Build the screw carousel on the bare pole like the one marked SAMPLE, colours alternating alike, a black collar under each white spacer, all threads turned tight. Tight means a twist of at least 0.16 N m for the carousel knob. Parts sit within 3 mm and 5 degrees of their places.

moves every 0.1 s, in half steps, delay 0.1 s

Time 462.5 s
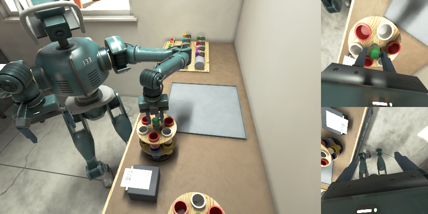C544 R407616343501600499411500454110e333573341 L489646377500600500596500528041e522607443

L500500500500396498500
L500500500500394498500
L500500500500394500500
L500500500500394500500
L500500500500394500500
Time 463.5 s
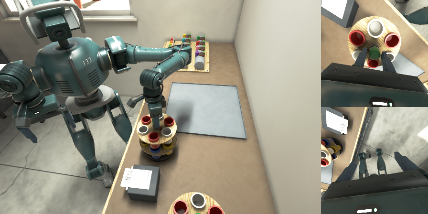C544 R407616343501600499411500454110e334573341 L489646377500600500481500598041e522606443

hold
hold
hold
hold
hold
L500500498500516500500e500494500
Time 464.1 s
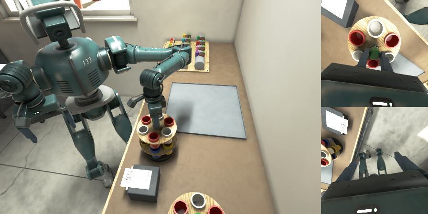C544 R407616343501600499411500454110e333573341 L489646377500600500481500598032e522606443

L500500498500556500500
L500500498498590500500
L500500498500604500500
L500500498500604500500
L500500498500604502500e501498504
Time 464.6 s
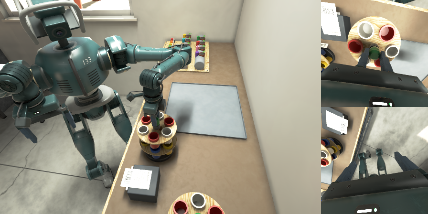C544 R407616343501600499411500454110e333573341 L489646377500600500543500590031e522606443

L500500498500606502500
L500500498498606502500
L500500498498606502500
L500500498500604502500
L500500498500604502500e500502500
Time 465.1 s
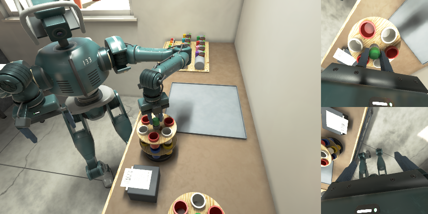C544 R407616343501600499411500454110e333573341 L489646378500600500599500516031e522607443

L498500498500604502500
L498500498498606502500
L498500498500606502500
L498500498500606502500e500500500
L498500498500606502500
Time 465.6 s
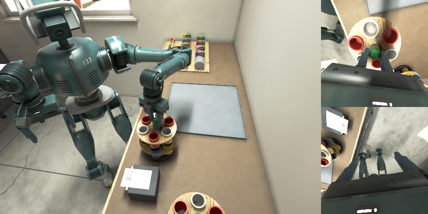C544 R407616343501600499411500454110e334573341 L489646378500600500570500429031e522608443

L498500498500606502500
L498500498500604502500
L498500498500604502500e498498502
L498500498500606500500
L498500500500606500500
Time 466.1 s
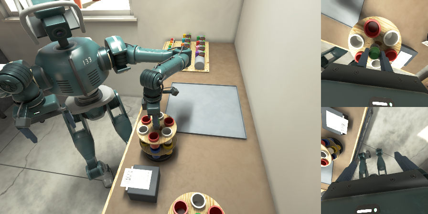C544 R407616343501600499411500454110e333573341 L489646377500600500482500402031e522608443

L498500500500604502500
L498500500500604502500
L498500500500606500500
L498500500500588500500e502498500
L498500500500550502500
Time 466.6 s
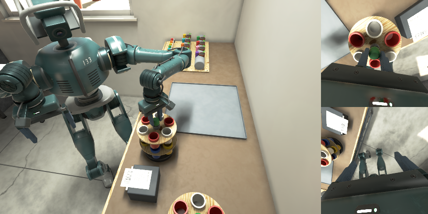C544 R407616343501600499411500454110e333573341 L489646377501600500410501457031e522609442

hold
hold
L500500500500500500510
L500500500500500500509
hold
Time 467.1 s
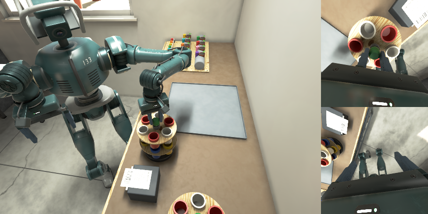C544 R407616343501600499411500454110e333573341 L489646377501600500405501470039e522609442

L500500500
L500500500500498502500
L500500500500466500500
L500500500500424500500
L500500500500402500500
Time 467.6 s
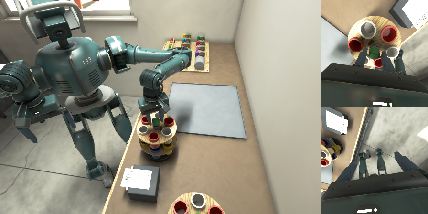C544 R407616343501600499411500454110e333573341 L489646377500600500411500454040e522609442

L500500500500396500500e502496502
L500500500500396500500
L500500500500396500500
L500500500500396498500
Re500500502 L500500500500396498500e500492500
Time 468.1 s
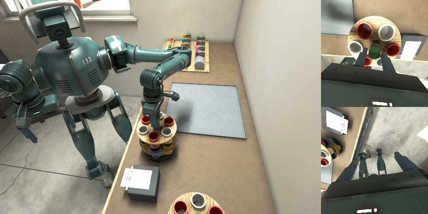C544 R407616343501600499411500454110e333573341 L489646377500600500485500401040e522609443

L500500500500394500500
L500500500500394500500
L500500500500396500500
L500500500500396500500
L500500500500394500500e500490502
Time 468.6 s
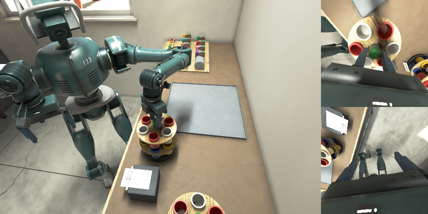C544 R407616343501600499411500454110e333573341 L489646377500600500572500431040e522608443

L500500500500396500500
L500500500500396500500
L500500500500396500500
L500500500500396500500
L500500500500396500500
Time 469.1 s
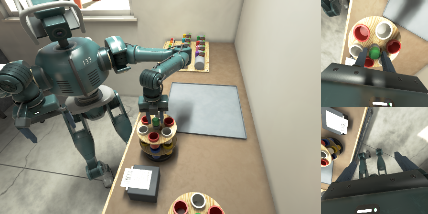C544 R407616343501600499411500454110e333573341 L489646377500600500599500510040e522607443

L500500500500396500500e498492498
L500500500500396500500
L500500500500396500500
L500500500500394500500
L500500500500396500500
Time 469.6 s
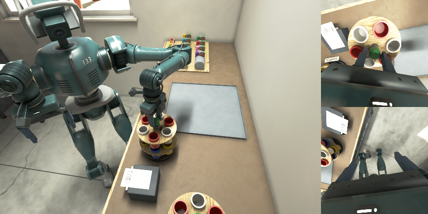C544 R407616343501600499411500454110e333573341 L489646377500600500540500592040e522606443

L500500500500398500500e500490502
L500500500500430500500
L500498500500470500500
hold
L500500500500500500479
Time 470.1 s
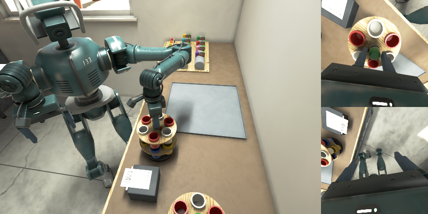C544 R407616343501600499411500454110e333573341 L489646377500600500481500598040e522605444

hold
hold
hold
L500500498500502500500
L500502498500534500500
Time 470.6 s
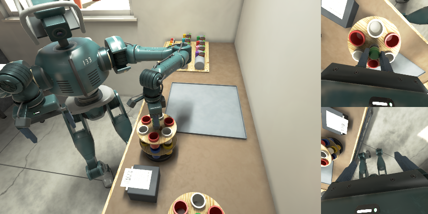C544 R407616343501600499411500454110e333573341 L489646377500600500481500598031e522605443

L500502498500576500500
L500502498500598500500
L500502498500604500500
L500502498500608500500
L500502498500606502500e500502500
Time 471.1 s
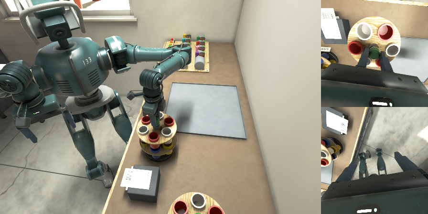C544 R407616343501600499411500454110e333573341 L489646378500600500551500586031e522606443

L500502498500608502500
L500502498500606500500
L500502498500606500500
L500502498500606502500e500502500
Re500506498 L500502498500608502500
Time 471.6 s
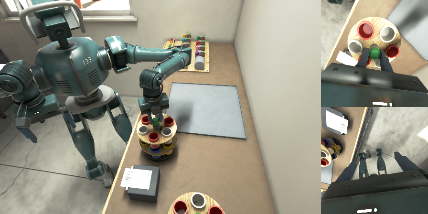C544 R407616343501600499411500454110e333573341 L489646378500600500600500508031e522607443

L498502498500608502500
L498502498500606502500e500502500
L498500498500606502500
L498500498500606502500
L498500498500606502500
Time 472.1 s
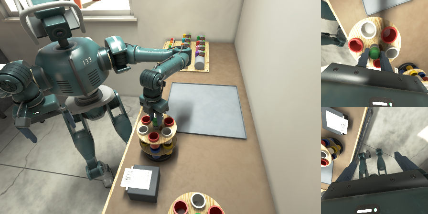C544 R407616343501600499411500454110e333573341 L489646378500600500563500422031e522608443

L498500498500606502500e500496502
L498500498500604502500
L498500498500606502500
L498500500500606502500
L498500500500606502500
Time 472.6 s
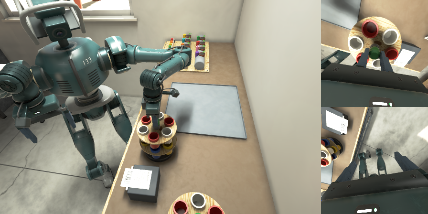C544 R407616343501600499411500454110e334573341 L489646377500600500473500404031e522608443

L498500500500606500500
L498500500500604500500e502500498
L498500500500604502500
L498500500500572502500
L498500500500530500500
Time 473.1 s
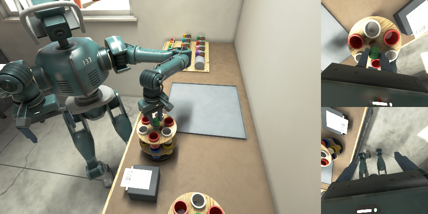C544 R407616343501600499411500454110e334573341 L489646377500600500406500465031e522609442

hold
hold
L500500500500500502510
hold
L500500500500498500500
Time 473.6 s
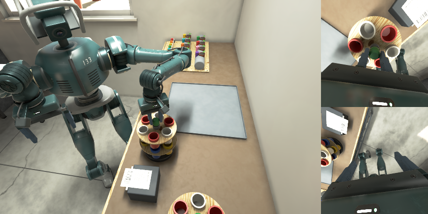C544 R407616343501600499411500454110e333573341 L489646377500600500404500471037e522609443

hold
L500500500500484500500
L500500500500446500500
L500500500500412500500e502496502
L500500500500396500500
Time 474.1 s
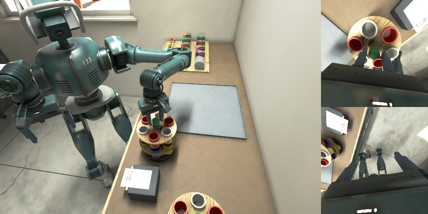C544 R407616343501600499411500454110e333573341 L489646377500600500415500447041e522609443

L500500500500394500500
L500502500500396500500
L500500500500394498500e502494500
L500500500500396498500
L500500500500394500500
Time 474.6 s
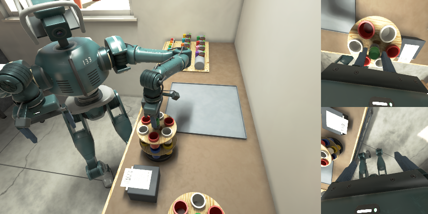C544 R407616343501600499411500454110e333573340 L489646377500600500495500400041e522608443

L500502500500396500500
Re500500502 L500500500500394500500e500492500
L500500500500396500500
L500498500500396500500
L500500500500396500500
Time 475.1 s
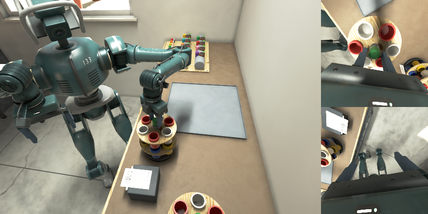C544 R407616343501600499411500454110e333573341 L489646377500600500579500438041e522607443

L500500500500394500500
L500500500500394500500e500492502
L500500500500396500500
L500500500500394500500
L500500500500396500500
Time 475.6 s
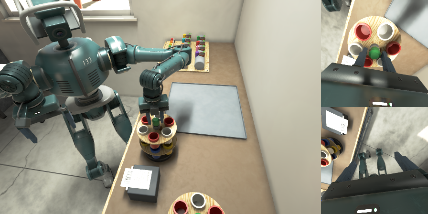C544 R407616343501600499411500454110e333573341 L489646377500600500596500529041e522607443

L500500500500394500500
L500500500500396500500e498492498
L500500500500396500500
L500500500500394500500
L500500500500394500500
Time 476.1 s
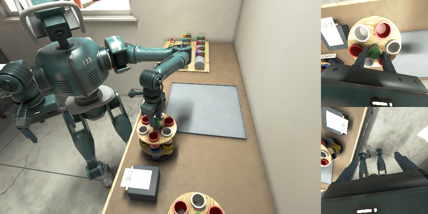C544 R407616343501600499411500454110e334573341 L489646377500600500541500591041e522606443

L500500500500410500500
L500500500500448500500
hold
hold
L500500500500502500478
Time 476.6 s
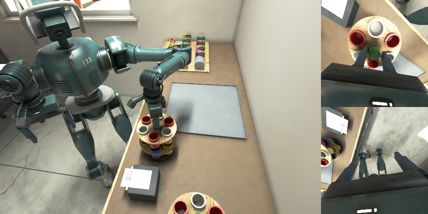C544 R407616343501600499411500454110e333573341 L489646377500600500480500598041e522606443

hold
hold
hold
hold
hold
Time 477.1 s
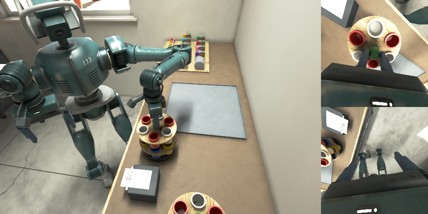C544 R407616343501600499411500454110e333573341 L489646377500600500481500598031e522606443

L500500498500516500500
L500500498500554500500e500496500
L500500498500588500500
L500500498500604500500
L500500498500608502500
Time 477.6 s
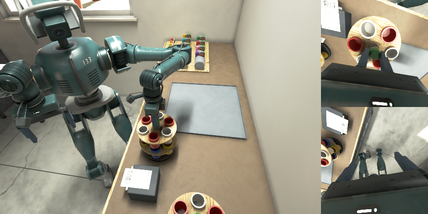C544 R407616343501600499411500454110e333573341 L489646377500600500533500594031e522606443

L500500498500608502500
L500500498500606500500e500500500
L500500498500606500500
L500500498500608502500
L500500498500604502500
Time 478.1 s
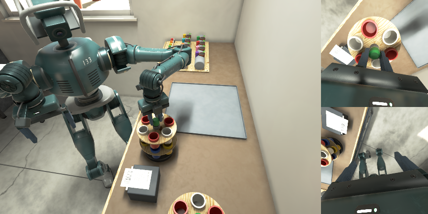C544 R407616343501600499411500454110e333573341 L489646378500600500597500526031e522607443

L500500498500606502500e500500500
L498500498498608502500
L498500498498606502500
L498500498500606502500
L498500498500606502500e500498502
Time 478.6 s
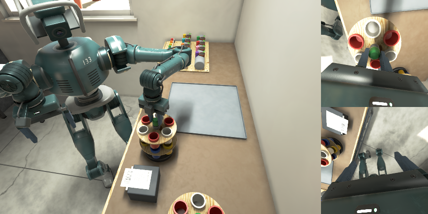C544 R407616343501600499411500454110e333573341 L489646377500600500577500436031e522608443

L498500498500606502500
L498500498500608502500
L498500498500608502500
L498500498500606502500
L498500498500606500500
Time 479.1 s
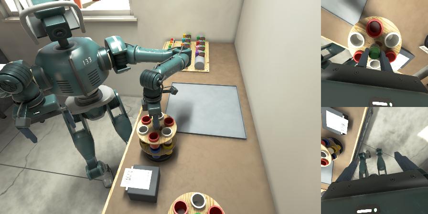C544 R407616343501600499411500454110e333573341 L489646377500600500492500400031e522609443

L498500500500606500500e501500496
L498500500500608502500
L498500500500606502500
L498500500500606500500e500498498
L498500500500590500500
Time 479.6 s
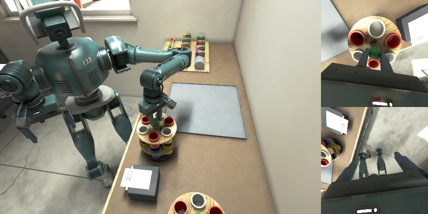C544 R407616343501600499411500454110e333573341 L489646377500600500414500450031e522609443

L500500500500550500500
hold
hold
L500500500500500500510
hold
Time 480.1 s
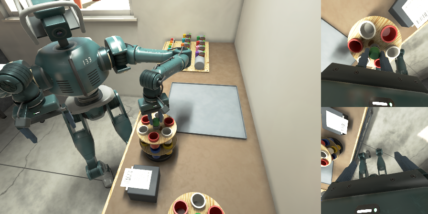C544 R407616343501600499411500454110e333573341 L489646377500600500405500470036e522609443

hold
hold
L500500500500496500500
L500500500500464500500
L500500500500424500500
L500500500500400500500
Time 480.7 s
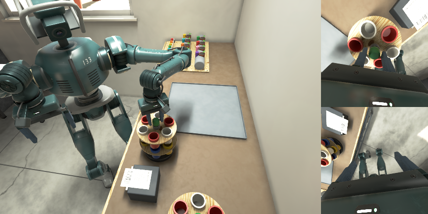C544 R407616343501600499411500454110e333573341 L489646377500600500411500454041e522609443

L500500500500392500500e500494498
L500500500500392500500
L500500500500394500500
L500500500500392500500
L500500500500394500500e500494500
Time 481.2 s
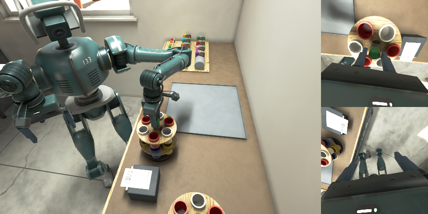C544 R407616343501600499411500454110e333573341 L489646377500600500488500401041e522609443

L500500500502392500500
L500500500502392500500
L500502500500392500500
Re500500502 L500500500500392498500e500494500
Re502508500 L500500500500392498500
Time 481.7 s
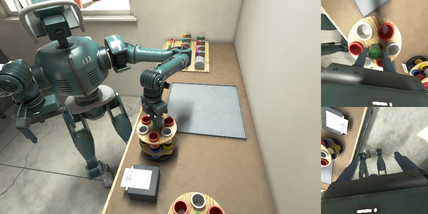C544 R407616343501600499411500454110e333572341 L489647377500600500576500435041e522608443

L500498500500392500500
L500500500500392500500e500492502
L500500500500394500500
L500500500500392500500
L500500500500392500500
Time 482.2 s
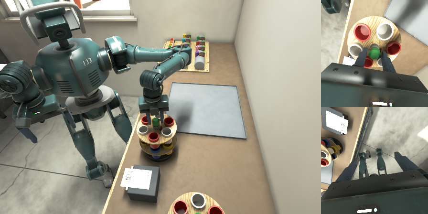C544 R407616343501600499411500454110e334574341 L489646377500600500596500527041e522606443

L500500500500392500500
L500500500500396500500
L500500500500428500500
hold
L500500500500494500500
